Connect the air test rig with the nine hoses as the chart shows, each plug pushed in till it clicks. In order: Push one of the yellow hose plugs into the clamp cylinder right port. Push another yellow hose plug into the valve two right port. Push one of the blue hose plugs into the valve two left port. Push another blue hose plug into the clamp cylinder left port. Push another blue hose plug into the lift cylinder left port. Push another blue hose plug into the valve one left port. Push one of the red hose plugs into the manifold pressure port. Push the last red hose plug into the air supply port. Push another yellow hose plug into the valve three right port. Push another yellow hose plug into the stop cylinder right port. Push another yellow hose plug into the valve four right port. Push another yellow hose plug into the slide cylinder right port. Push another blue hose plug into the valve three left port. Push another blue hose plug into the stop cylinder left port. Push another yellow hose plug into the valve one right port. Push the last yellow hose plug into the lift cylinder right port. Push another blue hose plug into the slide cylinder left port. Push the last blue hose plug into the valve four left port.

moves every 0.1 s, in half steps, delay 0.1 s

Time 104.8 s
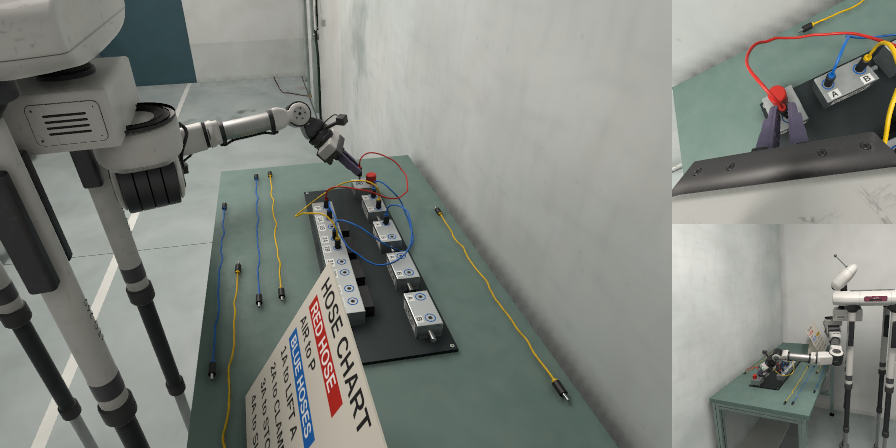C533 R513640536571571494491500400013e391603500

R498518499
R498512499
R500512500
R500514500
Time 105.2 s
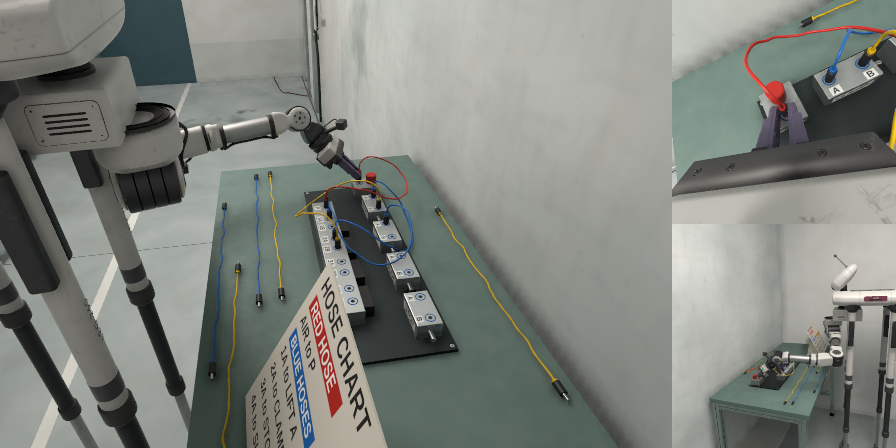C533 R513643536571570494491500400013e391605499

hold
hold
R500508500
hold
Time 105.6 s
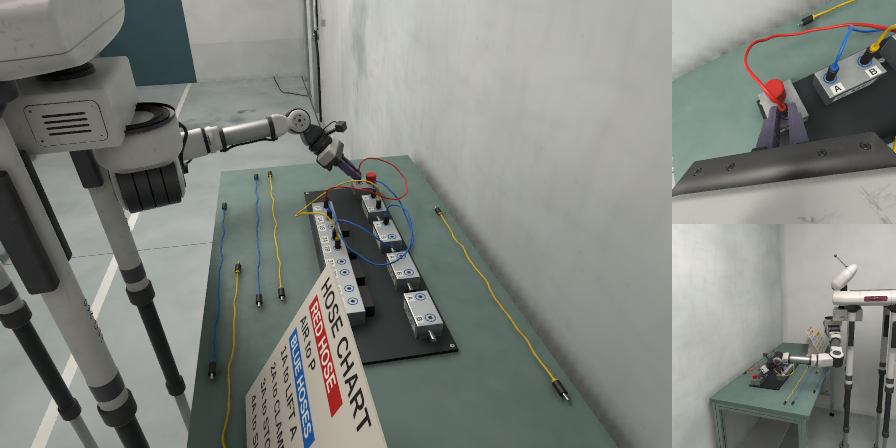C533 R513645536571570494491500400013e390606499

R500506500
R500514500
R500522500
R500528500
R500532500
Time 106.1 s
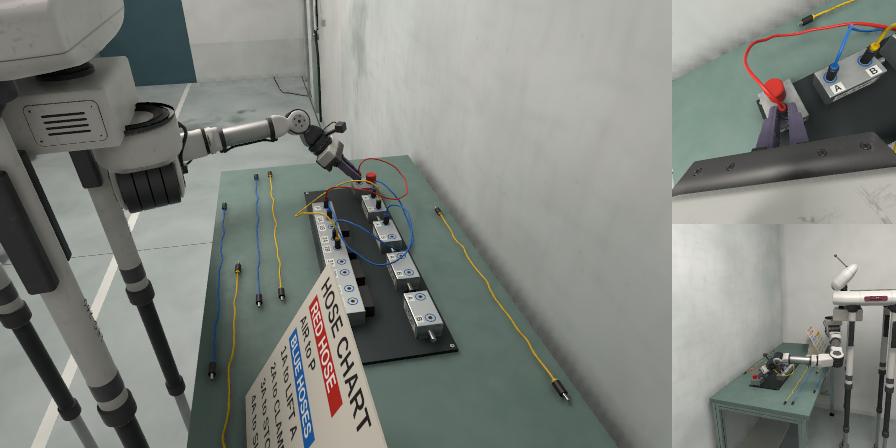C533 R513645536572569494491500400013e390607499

R500530500
R500522500
R500512500
R500500500
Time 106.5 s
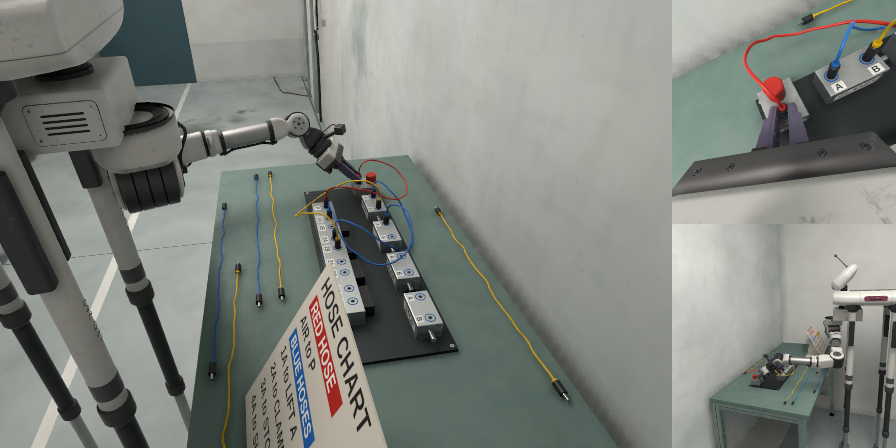C533 R513646536572569494491501400013e390608498

R500498500
hold
hold
R498498499500500500510
R498498499500500500506
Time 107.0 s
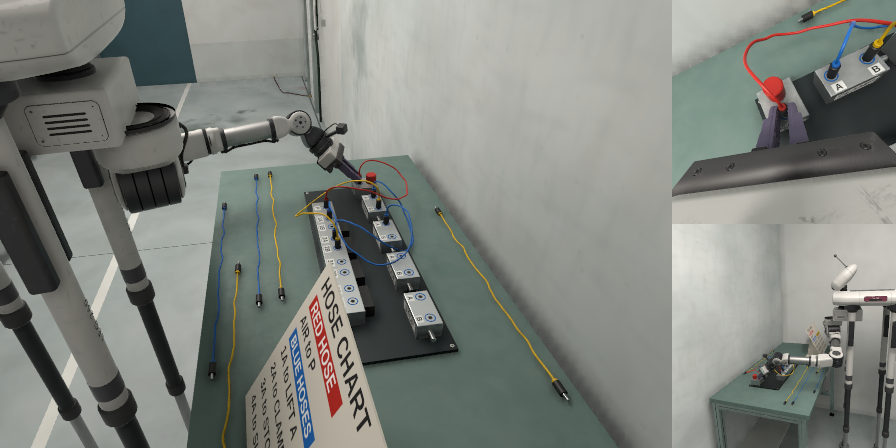C533 R513646536571570494491500400013e391606499

hold
hold
hold
hold
R492488499500502500500
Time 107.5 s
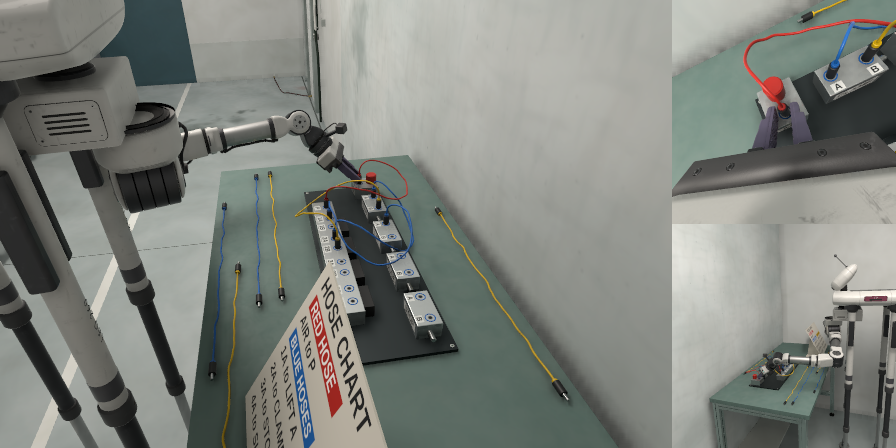C533 R512646536571570494491500400019e391606499

R475464500501504503500
R476438496504514512503
R498418489508528526500
R522410478511538535500
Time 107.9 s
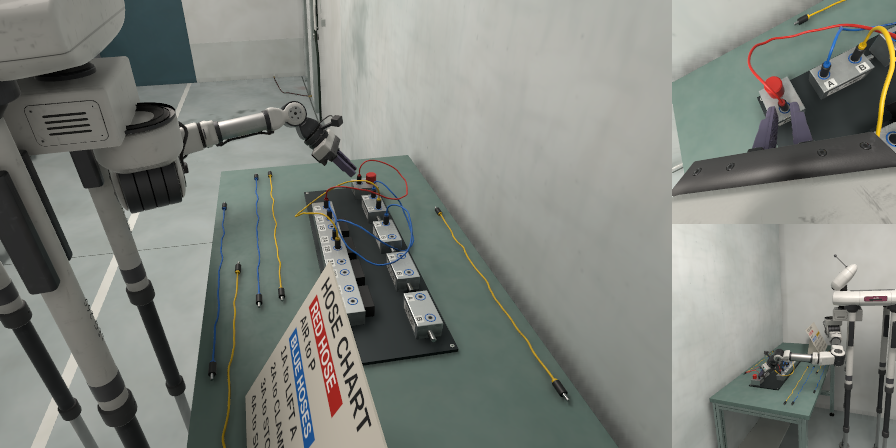C533 R509639536568573492486501401019e389601500

R534412474514544539500
R541424472517544537500
R548442470522544535500
R560464467527544532500
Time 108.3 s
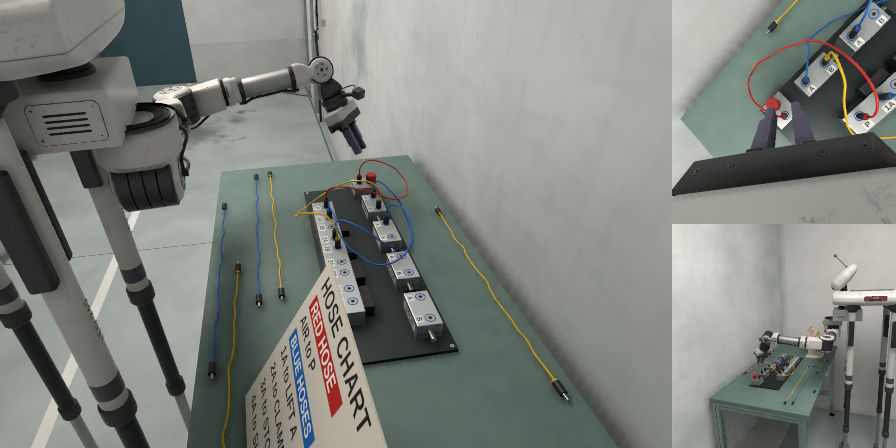C533 R515620531542589483457503410022e408579507

R568486466532542530500
R575498466535542527500
R577500467535542527500
R579500465535542527500
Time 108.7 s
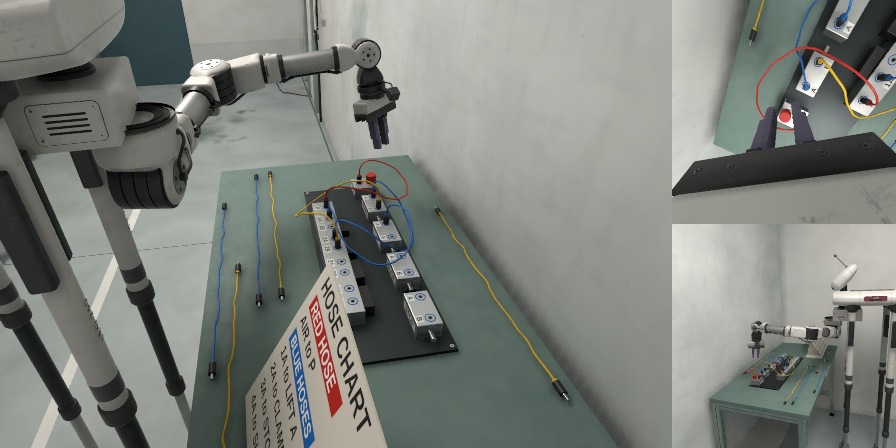C533 R529615524516599495429508430022e432566505

R579502465536544525500
R579504467536544525500
R576506469537542523500
R573520472538542519500
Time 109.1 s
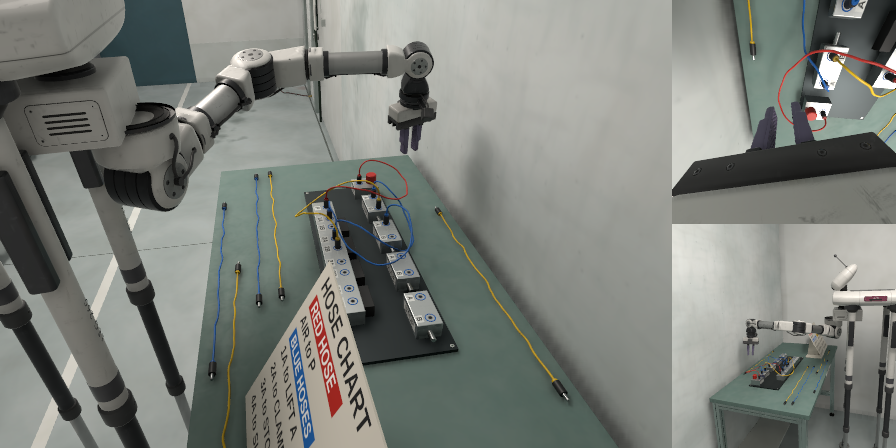C533 R546616517498598518409506459022e457560497

R565542477539542515500
R554566484539544509500
R546588488540544505500
R537600491537538502500
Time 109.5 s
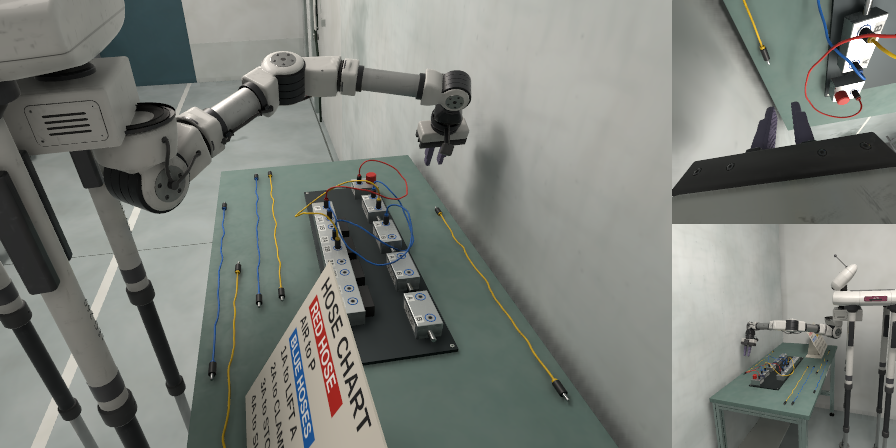C533 R560623512497589546400502491022e472561488

R526600492528530499500
R515576494515520499500
R504536499
hold
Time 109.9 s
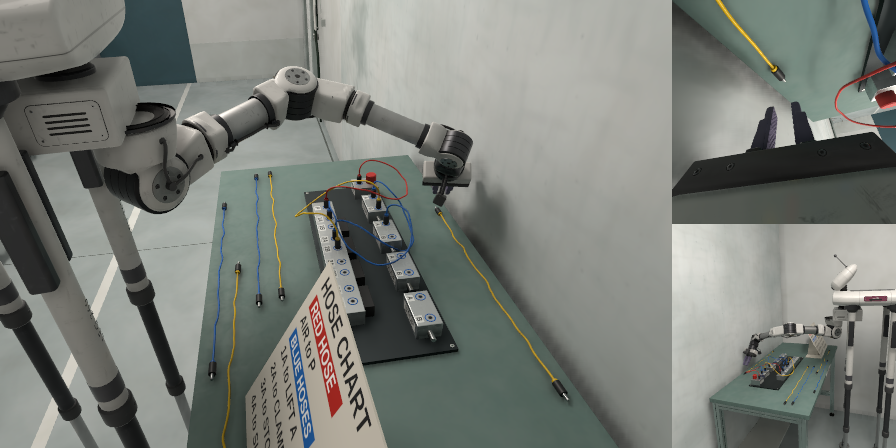C533 R566642510508577563401499514022e477569486

hold
hold
R499528502500496500507
R499554504500494500500
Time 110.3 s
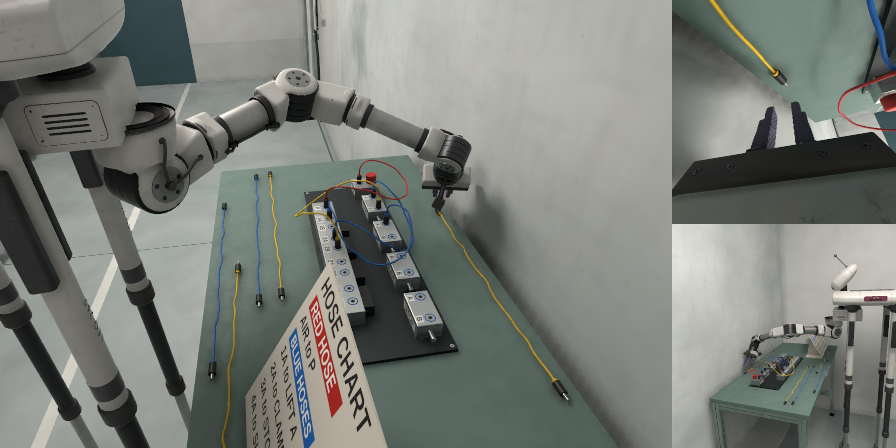C533 R566643510509577563401500514022e477569486

R499562502500496500500
R499550502
R498536499500498500500
R500524500
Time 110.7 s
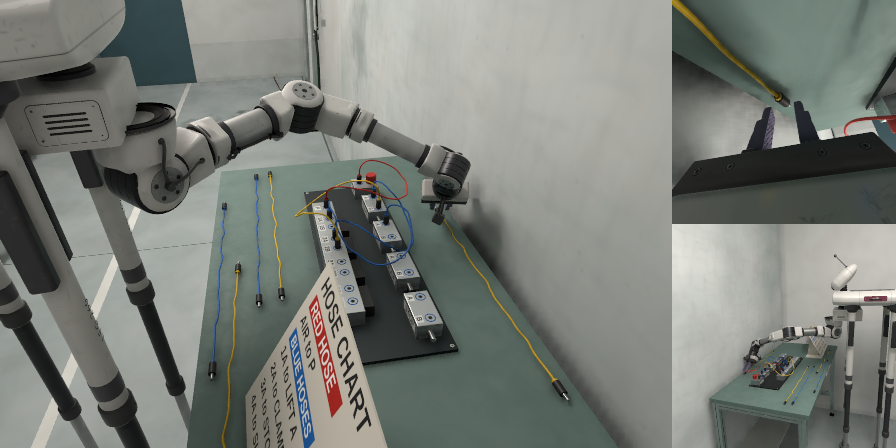C533 R566655511507577564401500512029e479576485

hold
R500504500
R500502500500500500471
hold
hold
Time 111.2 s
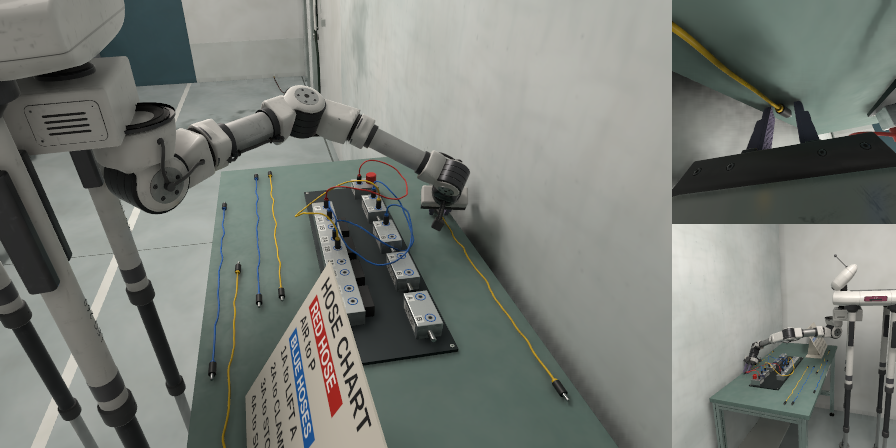C533 R566658511506577564401500511029e480578485

hold
hold
hold
hold
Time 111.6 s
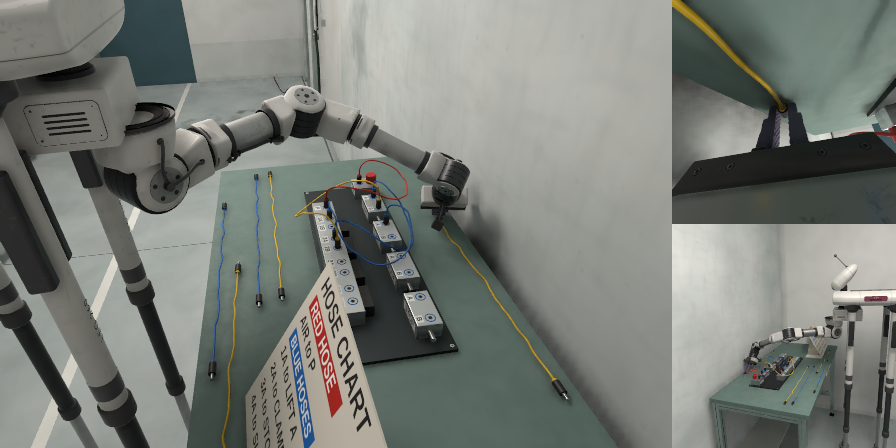C533 R566658511506577564401499510012e480578485

hold
R499468491496502499500
R494432481491504501500e478460516
R486400474480506504500e465448524
R477388469470508507500
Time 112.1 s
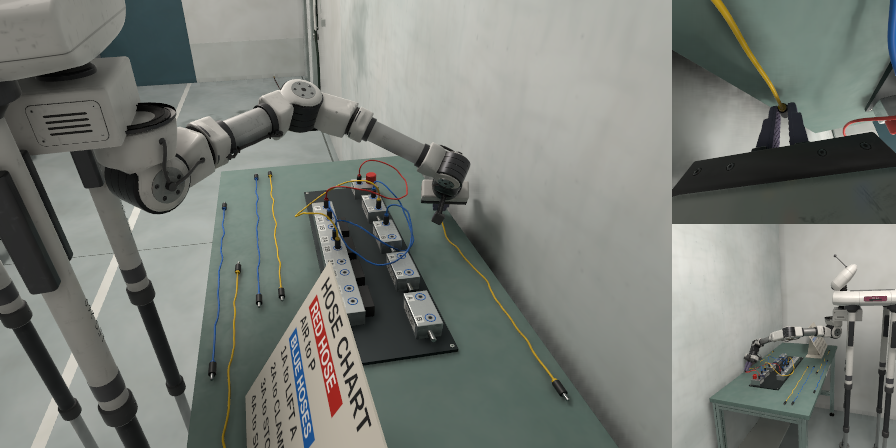C533 R566651509507578562401500512012e478573486

R474382466464512507500
R472384463461512508500
R464394456461512510500
R457410447460512512500
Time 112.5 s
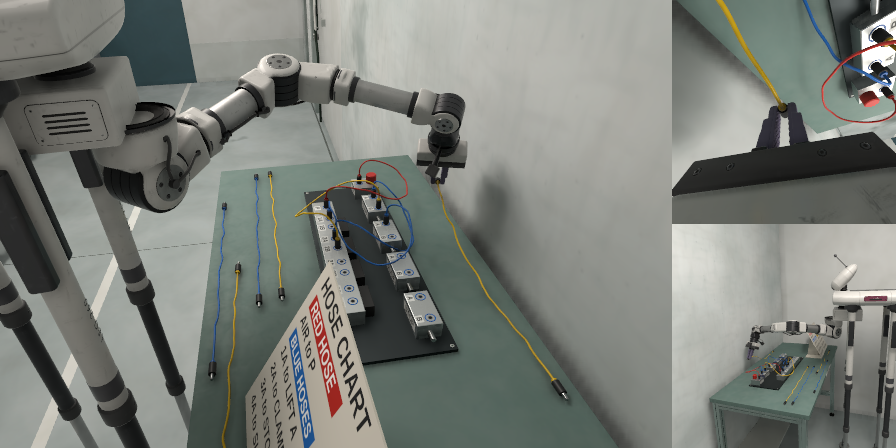C533 R560627501508591540402500520012e468561491

R444434435459514514500
R431454422457514515500
R419474409456514519500
R411490400455514521500
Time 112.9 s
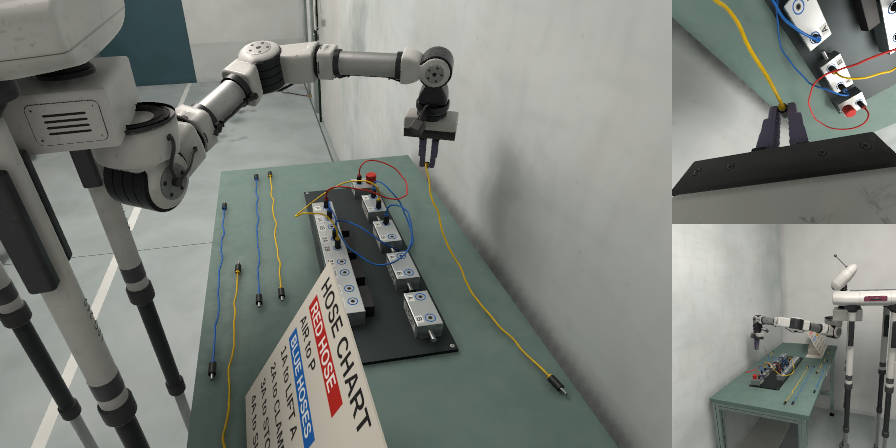C533 R549612488502599511405499530012e459556495

R406498397453514520500
R404498396453514520500
R404498396455514521500
R406500397454514523500
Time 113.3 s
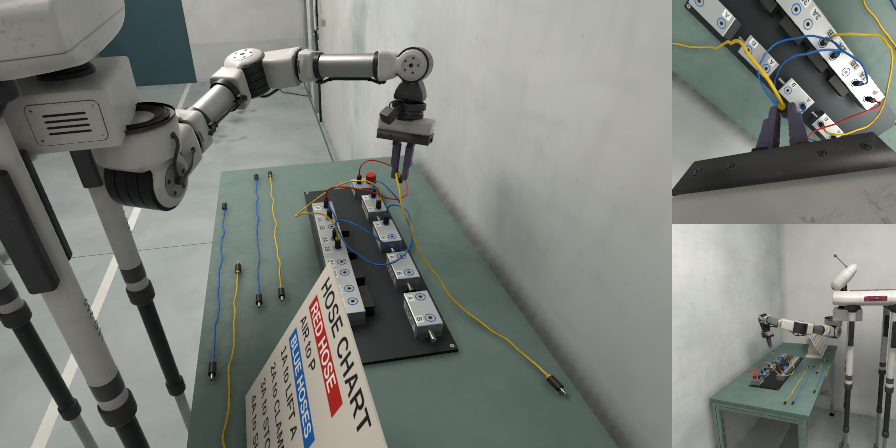C533 R530610466488597479408498540012e450562500

R412514405454514523500
R422532417457514521500
R436560432461514523500
R447584444463512521500e497590501
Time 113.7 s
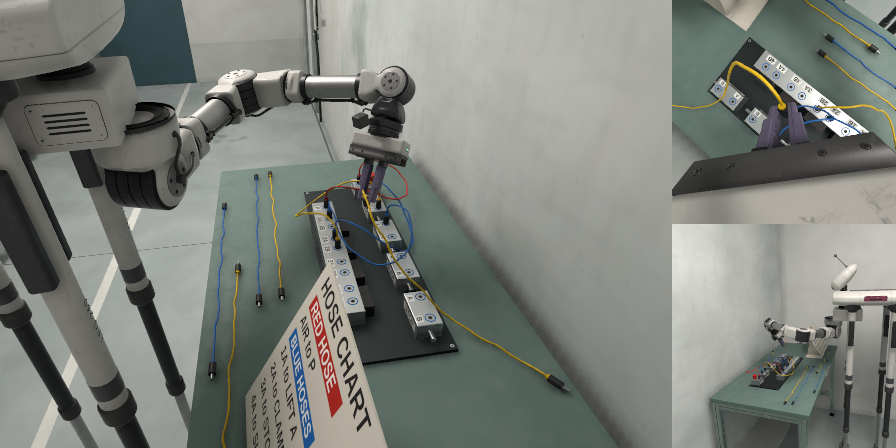C533 R512613446472583452413499550013e444575504

R458596456468510519500
R468592468476508515500
R483578482486506510500
R496560494
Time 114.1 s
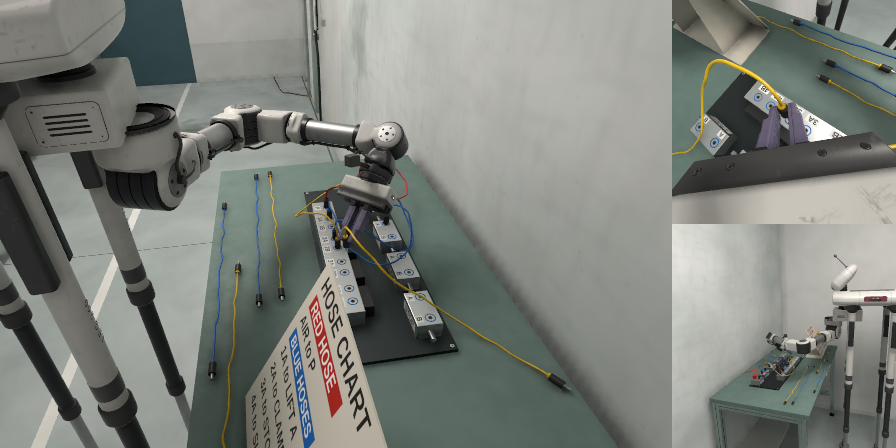C533 R502632436457565438418500557013e443593504

R500534500
hold
hold
hold
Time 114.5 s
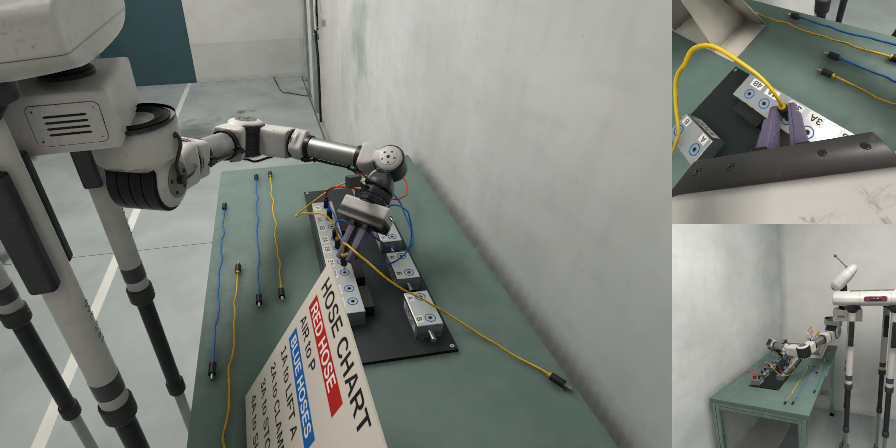C533 R502640435455563437418500558013e444599503

hold
hold
R500502500495500503500
R502504501492500506500
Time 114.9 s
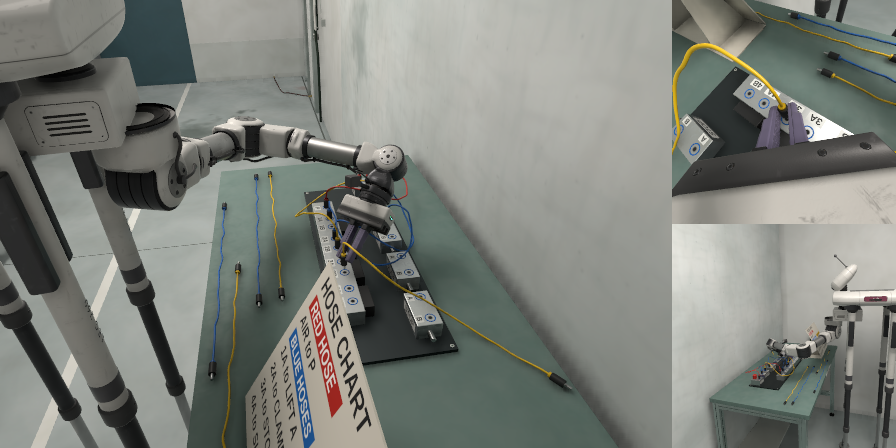C533 R502640435455563437418500558013e444599503

R502508501
R502510501497500501500
R502510501
R502510501
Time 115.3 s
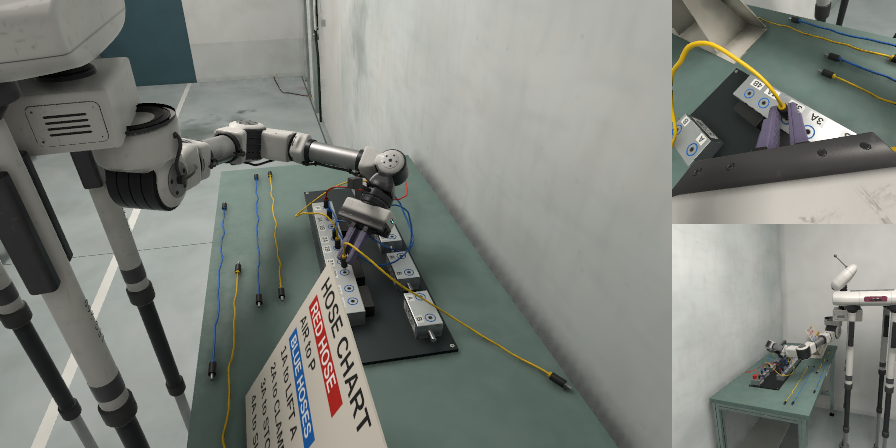C533 R502642435453559434418500558013e444601502

R500512500
R500514500
R501512498
hold
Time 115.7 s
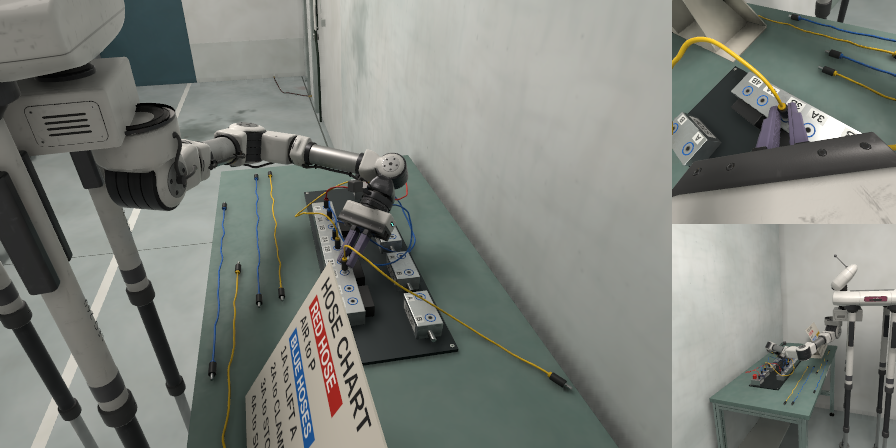C533 R502644435453559434418500558013e444602502

hold
hold
R500512500
R500520500
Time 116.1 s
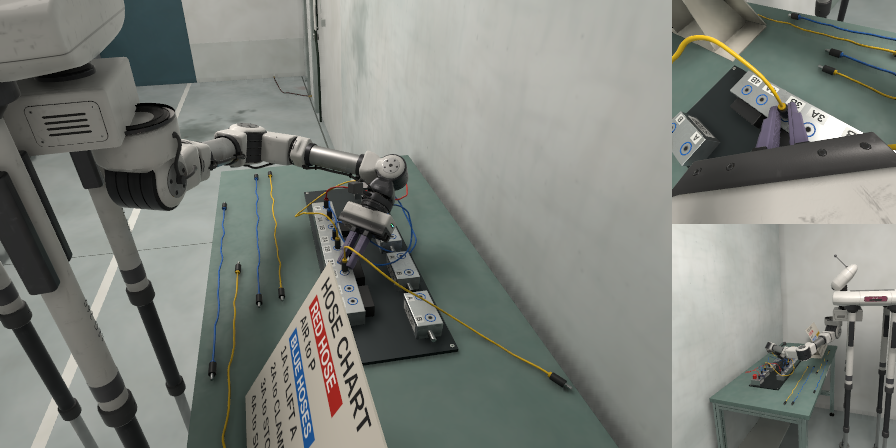C533 R502644435453559434419500558013e444602502

R500526500
R501530498
hold
hold
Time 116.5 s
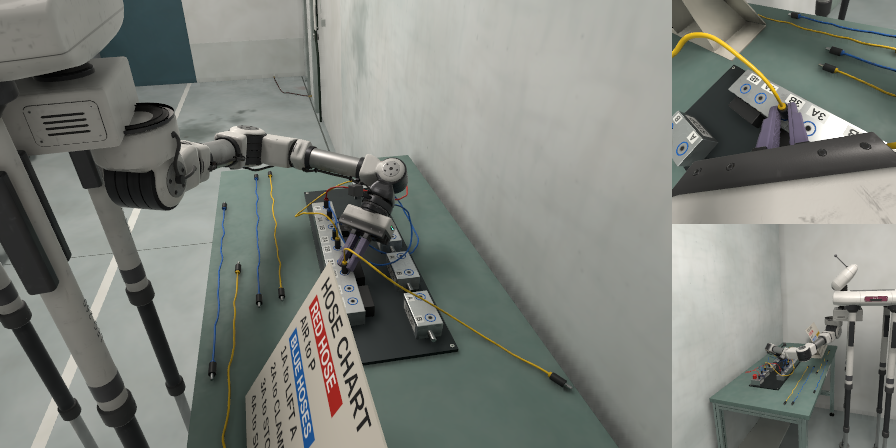C533 R502646435453558433419501558013e444604501

R500510500
R500500500
R500496500
hold
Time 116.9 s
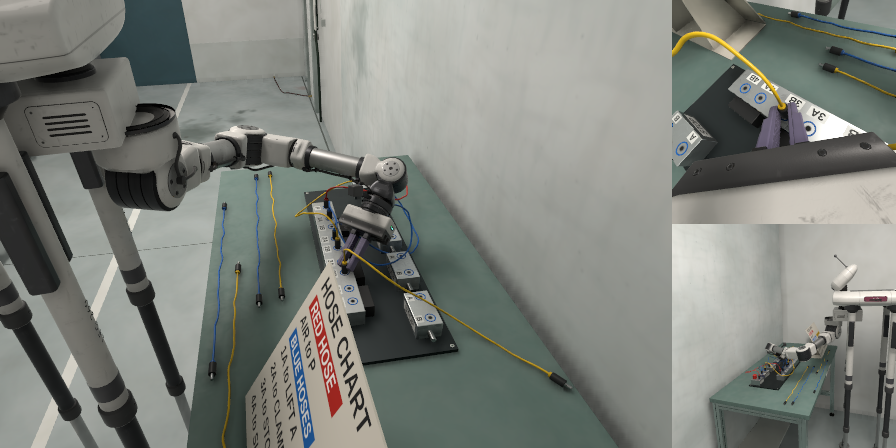C533 R502646435453559434419500558013e444604501

hold
hold
R500496500500500500510
hold
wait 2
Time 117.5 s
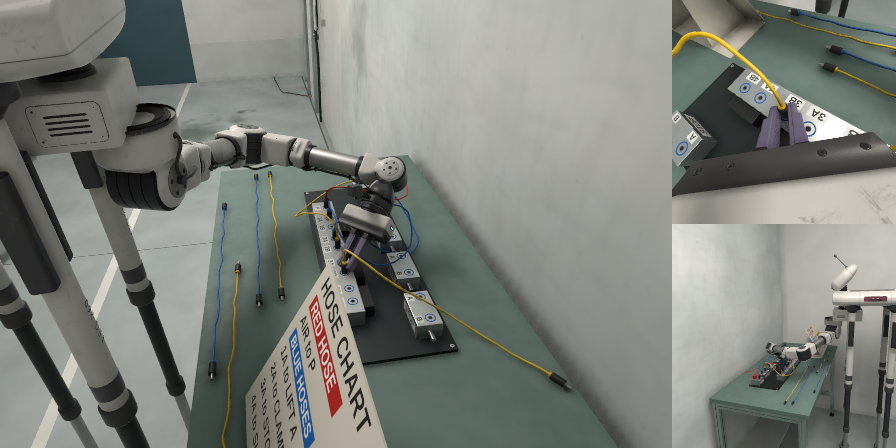C533 R502646435454560435418500558013e444603502

hold
hold
R508492509
R521470524503502499500e519472500
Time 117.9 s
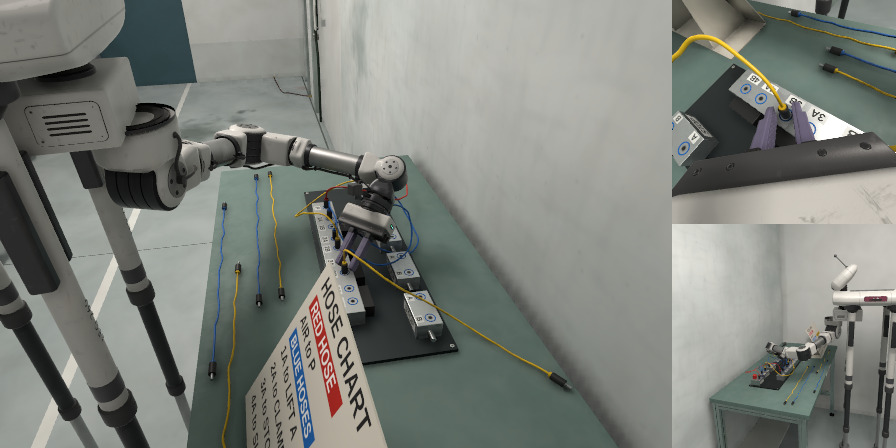C533 R502645435454560434418500558023e444603502

R533444520509510492500e534452499
R540422499516522484500e555430493
R545412479523530476500
R549408468524534472500e575398477
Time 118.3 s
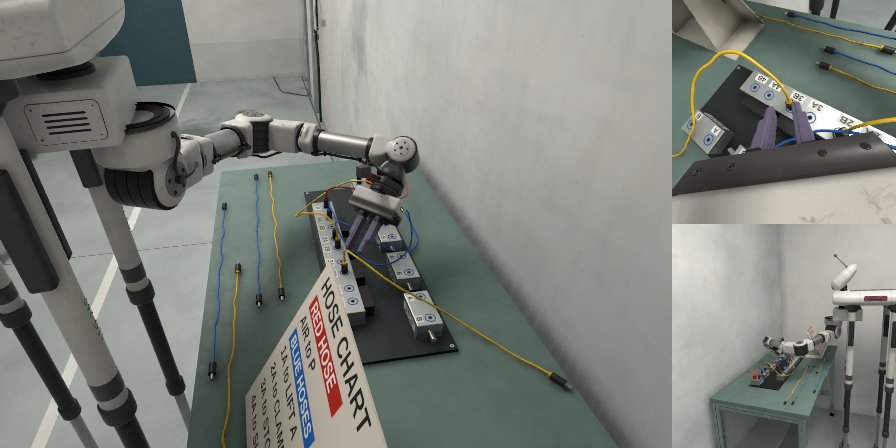C533 R508634438452566442423501564023e451593501

R554420459524536468500e573390465
R565440452520536465500e572408455
R575464445515536463500
R584482438512536460500
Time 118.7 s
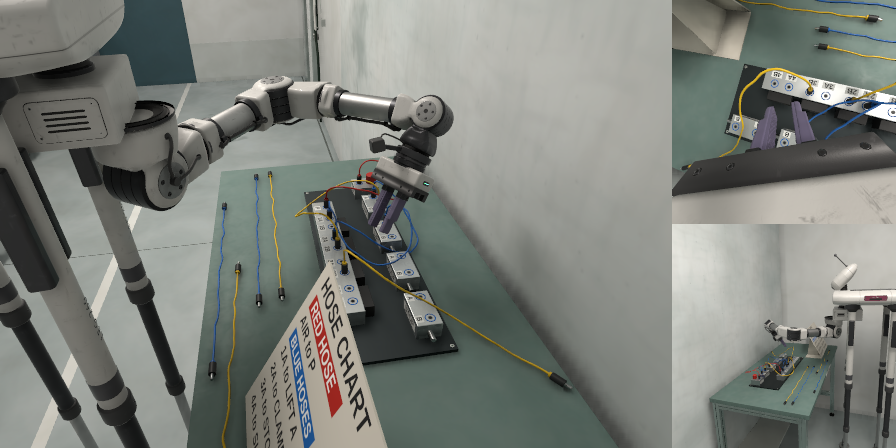C533 R521617430458585468443504582023e467572494

R591494431509536454500
R596502427507536454500
R599504426507536454500
R599504426507538454500
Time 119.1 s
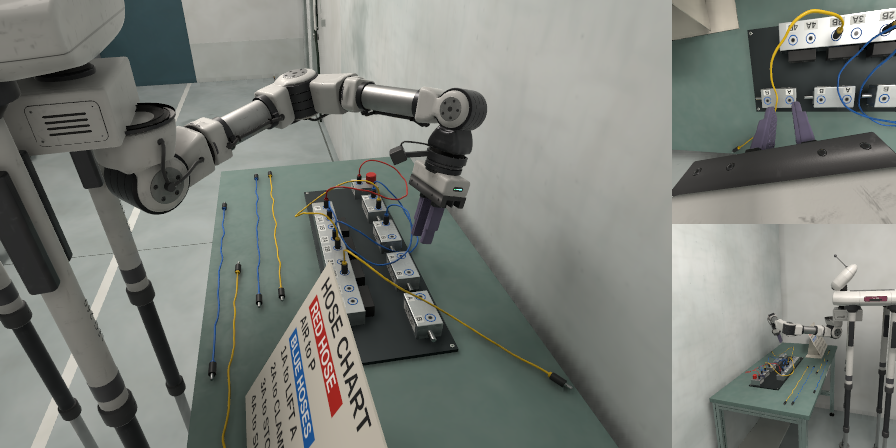C533 R540615416480597483470510595023e482567482

R597502425505538453500
R599502426505536453500
R599504426505536453500
R594508426505536453500
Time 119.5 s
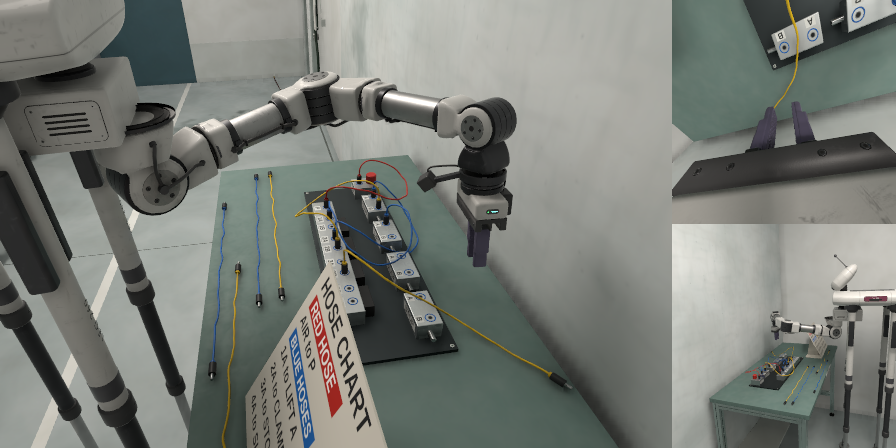C533 R561615400509599490502510599023e492566469

R589522431503536454500
R579542436498536455500
R569568445491534457500
R558590452486534461500
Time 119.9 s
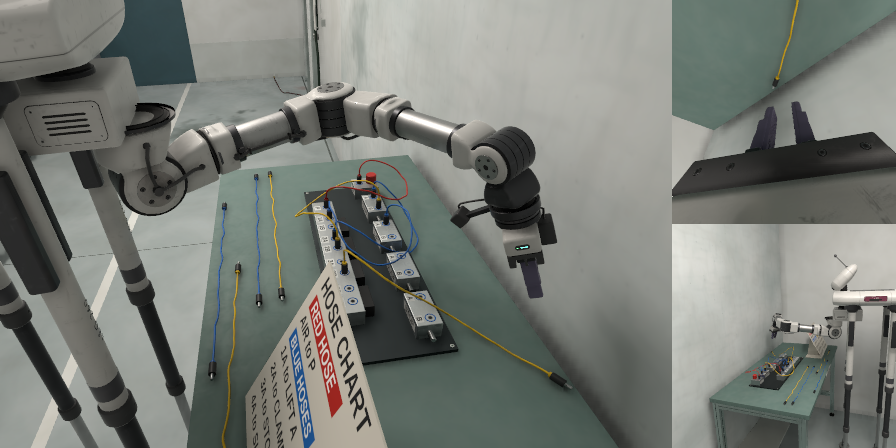C533 R580619384538591486531502595023e499570460

R545600460486530468500
R530598472489522475500
R516576484492514485500
R504540495
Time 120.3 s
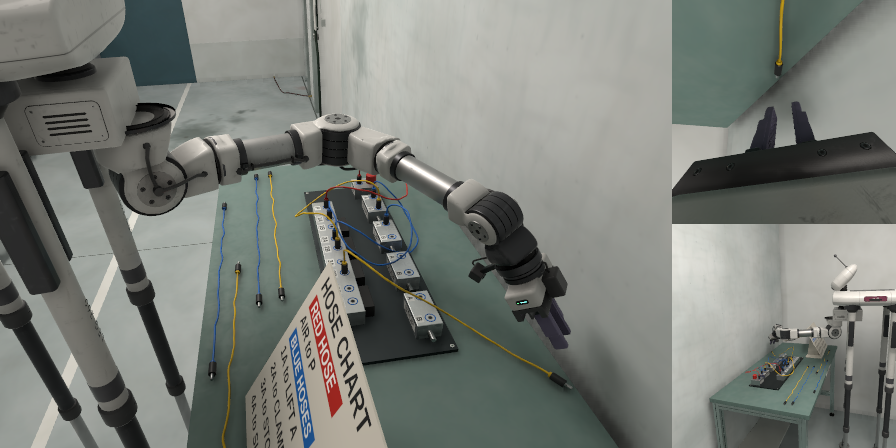C533 R590639376553579469551500586023e499586461

hold
R499502502498500499500
hold
hold
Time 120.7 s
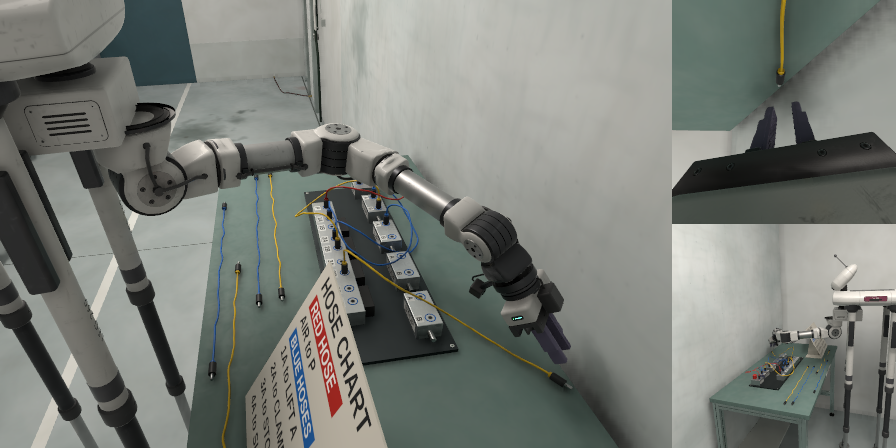C533 R591644375554577466553500585023e499589461

R504528501500500500506
R508556501500502500500
R509564499
R505554497500502500500
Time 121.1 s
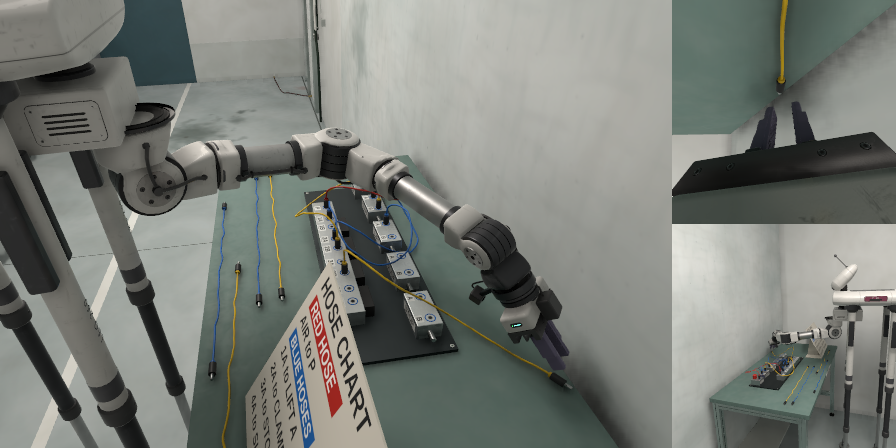C533 R592649375554577465554500584023e499593460

R501538498
R500526500
hold
R499504502
